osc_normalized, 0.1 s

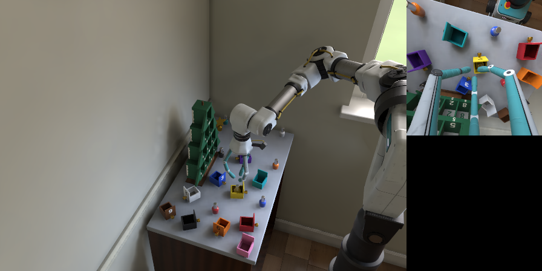R 464 -213 866, 1 1 -100, 28 96 1, 20, tips 0 -16 200, 14 8 200, -14 9 200. Base. Camera 210 759 1912, 29 -71 -64, -93 -37 -1

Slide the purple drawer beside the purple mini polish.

[0.029, -0.127, -0.001, 0.009, 0.004, -0.158, 0.77, 0.000, 0.000, 0.000, 0.000, 0.000, 0.000, 0.000, 0.000, 0.000, 0.000, 0.000, 0.000]
